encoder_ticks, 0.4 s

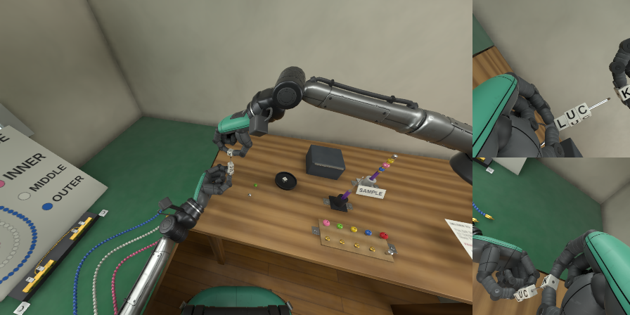R joints 92 41 -80 112 85 -59 6, 456 15 976, -1 4 -100, 42 91 3, 3, tips 18 33 107, 18 58 108, 7 44 65, -10 41 58, -22 41 52. L joints -11 8 -14 111 112 -23 -11, 452 12 892, 26 -95 19, -97 -26 1, 0, tips 17 -37 106, 19 -56 108, 7 -44 67, -10 -42 60, -22 -41 54. Torso joints 230. Base. Head 0 38. Camera 147 0 1282, 69 0 -72, 0 -100 0
3091,2511,1143,3318,3019,1376,2118,3,18,33,107,18,58,108,7,44,65,-10,41,58,-22,41,52,1928,2138,1891,3315,3326,1788,1927,0,17,-37,106,19,-56,108,7,-44,67,-10,-42,60,-22,-41,54,230,0,0,2048,2049,2480

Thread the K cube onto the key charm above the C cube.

3077,2525,1142,3333,3002,1403,2119,0,18,36,105,19,54,106,7,44,66,-10,42,58,-21,41,53,1928,2138,1891,3315,3326,1788,1927,0,18,-40,104,19,-53,107,7,-44,66,-10,-42,60,-22,-41,54,230,0,0,2048,2049,2480
